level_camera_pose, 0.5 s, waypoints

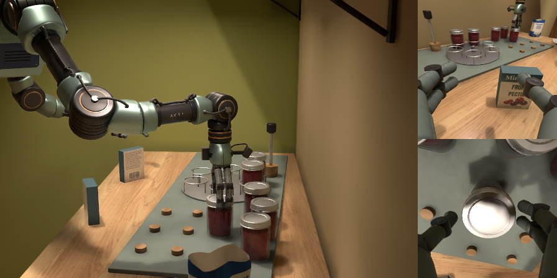R 25 471 1353, 0 100 0, 18 0 -98, 78, tips 0 -49 145, 12 47 146, -12 47 146. L -274 443 1979, 67 12 -73, -74 0 -68, 79, tips 0 49 146, 12 -47 146, -12 -47 147. Base. Camera 587, 0 23 97, 100 1 0
R506618588500600500518500402078t500500500i500500500m500500500 L432611745567512427426500432079t500500500i500500500m500500500 B500500500

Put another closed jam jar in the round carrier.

R506618588500600500518500402052t500517499i500485500m500485500 L432611745568512428427499432079m500499500 B501500500
